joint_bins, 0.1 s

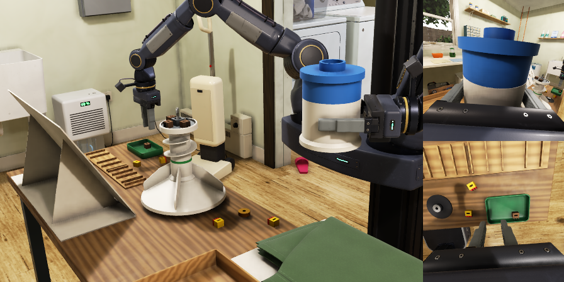R joints 25 45 -41 74 20 53 -62, 398 -598 852, 1 0 -100, 0 -100 0, 30. L joints 35 17 -6 121 88 76 29, 461 268 1091, 73 -68 0, -68 -73 0, 98. Torso joints 522. Base. Camera 1086 877 1356, -50 -80 -34, -83 55 -5

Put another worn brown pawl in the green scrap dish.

112 119 123 139 122 129 139 70 128 128 128 128 128 128 128 204 128 128 128 128
